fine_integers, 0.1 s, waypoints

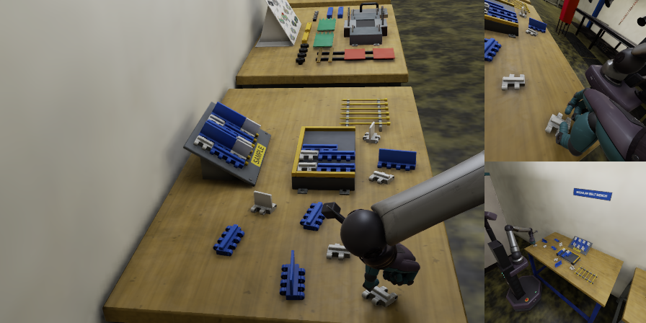R 422 124 36, 15 -14 -98, -68 -73 0, 7, tips 18 31 107, 18 63 108, 6 43 74, -10 40 66, -22 39 59. Base. Camera 471 1023 766, 20 -87 -45, -98 -18 -8
42200,12416,3645,28354,-11221,3007,747,1766,3084,10668,1767,6332,10818,611,4331,7398,-998,4031,6590,-2161,3852,5902,0,0,0

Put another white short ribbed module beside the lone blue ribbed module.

42200,12416,1245,28352,-11219,3007,800,1765,3092,10667,1762,6310,10807,572,4362,7338,-1004,3952,6538,-2139,3851,5905,1,-43,-1
